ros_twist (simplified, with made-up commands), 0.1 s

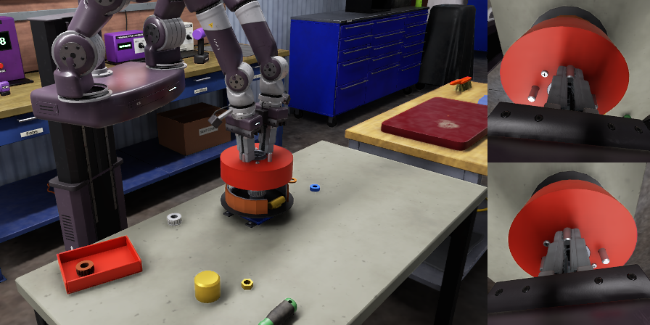R 417 10 188, 3 12 -99, -94 35 1, 11. L 445 85 189, -5 -11 -99, 94 -35 -1, 11. Base. Camera 869 -1058 668, -36 84 -40, 92 39 -1

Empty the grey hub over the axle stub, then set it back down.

right_twist: {linear: {x: 0.005, y: 0.019, z: -0.010}, angular: {x: 0.00, y: 0.00, z: 0.00}}
right_gripper: {position: 0.000}
left_twist: {linear: {x: 0.006, y: 0.019, z: -0.019}, angular: {x: 0.00, y: 0.00, z: 0.00}}
left_gripper: {position: 0.000}
cmd_vel: {linear: {x: 0.000, y: 0.000}, angular: {z: 0.00}}
